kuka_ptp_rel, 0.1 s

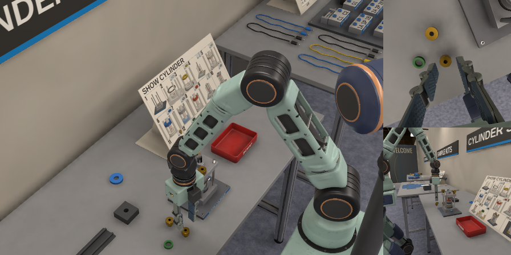R joints -18 28 -6 124 5 28 24, 410 86 75, 0 -1 -100, -27 -96 1, 37. Torso joints 371. Camera -104 858 1289, 40 -62 -67, -85 -53 -1

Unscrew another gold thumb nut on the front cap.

PTP_REL {A1 -2.17, A2 -1.80, A3 -3.37, A4 -0.13, A5 1.13, A6 2.14, A7 8.37}
